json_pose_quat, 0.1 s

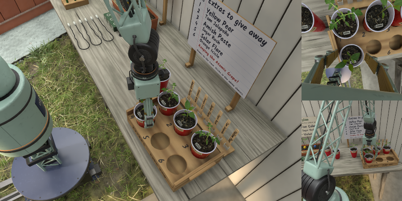R 524 -343 904, 0 0 -100, -29 -96 0, 116. Base. Camera 291 -800 1672, 29 52 -80, 87 -48 1
{"arm": {"position": [0.524, -0.343, 0.904], "rotation": [0.001, -0.989, 0.149, 0.001], "gripper": 0.116}, "base": [0.000, 0.000, 0.000]}

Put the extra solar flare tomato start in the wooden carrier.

{"arm": {"position": [0.524, -0.343, 0.921]}}
